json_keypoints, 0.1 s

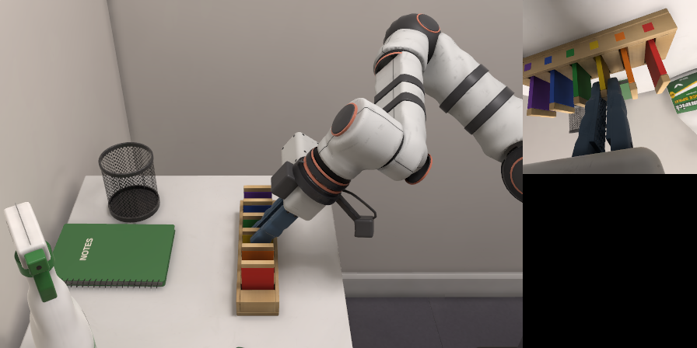R 420 -393 869, 41 -41 -82, 71 70 0, 6. Camera 815 -1 1420, -55 -55 -62, -71 71 0
{"arm": {"points": [371.0, -343.8, 966.6, 410.6, -402.2, 868.7, 429.0, -383.9, 868.7]}}

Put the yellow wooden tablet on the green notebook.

{"arm": {"points": [371.0, -343.6, 968.2, 412.6, -400.0, 870.3, 426.9, -385.8, 870.3]}}
